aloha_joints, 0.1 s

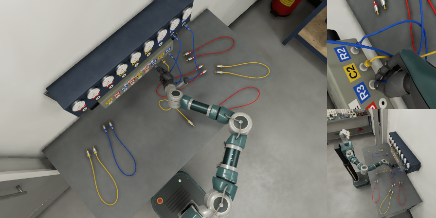R joints 89 67 -102 90 -150 47 39, 694 -441 169, 100 -2 -1, -2 -55 -84, 0, tips 16 38 125, 21 54 125, 4 51 122, -10 41 66, -22 39 59. Torso joints 682. Base. Camera 324 -123 1322, 16 -15 -97, -69 -73 0
[1.550, 1.163, -1.786, 1.573, -2.624, 0.817, 0.679, 0.00, 0.016, 0.038, 0.125, 0.021, 0.054, 0.125, 0.004, 0.051, 0.122, -0.010, 0.041, 0.066, -0.022, 0.039, 0.059, 0.682, 0.000, 0.000, 0.000]

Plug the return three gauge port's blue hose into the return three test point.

[1.550, 1.140, -1.779, 1.549, -2.626, 0.810, 0.681, 0.00, 0.012, 0.045, 0.123, 0.021, 0.054, 0.125, 0.001, 0.063, 0.129, -0.010, 0.040, 0.066, -0.021, 0.039, 0.059, 0.682, 0.000, 0.000, 0.001]
